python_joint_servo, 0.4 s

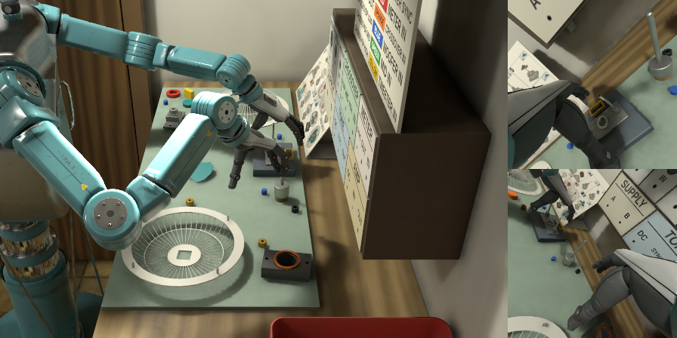R joints 49 48 -27 111 52 -84 21, 541 -281 954, 0 0 -100, 97 26 0, 96, tips 15 -12 123, 21 106 124, 4 106 125. L joints 78 -1 -68 52 37 -64 38, 659 -27 878, 0 1 -100, -97 26 1, 96, tips 15 23 117, 21 -117 118, 4 -118 119. Torso joints 272. Base. Camera 246 -1315 1671, 23 81 -54, 96 -26 1
right.servo_j([0.861, 0.842, -0.472, 1.931, 0.900, -1.468, 0.360])
right.gripper.move(0.096)
right.move_thumb(0.015, -0.012, 0.123)
right.move_index(0.021, 0.106, 0.124)
right.move_middle(0.004, 0.106, 0.125)
left.servo_j([1.354, -0.026, -1.186, 0.914, 0.654, -1.110, 0.667])
left.gripper.move(0.096)
left.move_thumb(0.015, 0.023, 0.117)
left.move_index(0.021, -0.117, 0.118)
left.move_middle(0.004, -0.118, 0.119)
torso.move(0.272)
base.move(0.000, 0.000, 0.000)

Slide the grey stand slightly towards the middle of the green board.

right.servo_j([0.862, 0.844, -0.470, 1.934, 0.903, -1.470, 0.361])
left.servo_j([1.362, -0.021, -1.225, 0.912, 0.675, -1.087, 0.689])
left.move_thumb(0.016, 0.023, 0.117)
left.move_index(0.021, -0.116, 0.118)
left.move_middle(0.004, -0.117, 0.119)
torso.move(0.271)
